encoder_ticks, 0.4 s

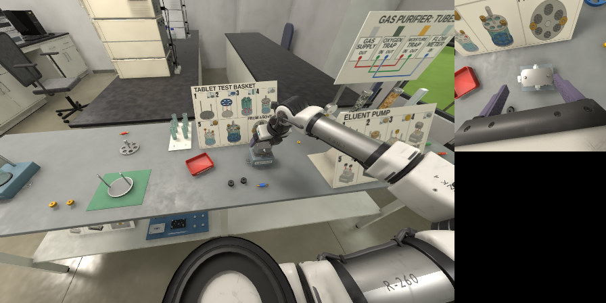R joints 84 105 -84 120 -83 63 21, 716 -132 139, 43 13 -89, 29 -96 0, 92. Torso joints 601. Base. Camera 250 3 558, 70 2 -72, 3 -100 0
3009,3241,1095,3408,1098,2765,2290,92,601,0,0,2048

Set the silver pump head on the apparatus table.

2993,3221,1022,3412,977,2704,2413,92,601,0,0,2048
